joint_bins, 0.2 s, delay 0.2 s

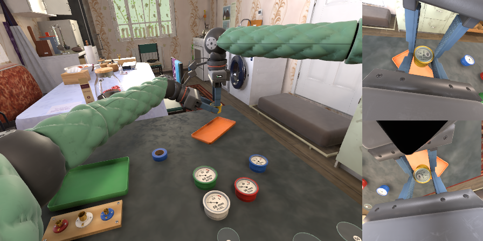R joints 90 14 -88 60 88 -91 -34, 993 -7 846, 0 0 -100, 98 -17 0, 44. L joints 79 23 -82 56 140 -68 98, 994 1 816, -15 -87 -47, -99 17 0, 46. Torso joints 507. Camera 368 215 1112, 88 -11 -47, -16 -98 -8

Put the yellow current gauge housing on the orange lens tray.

128 128 128 128 128 128 128 42 128 128 128 128 128 128 128 70 128
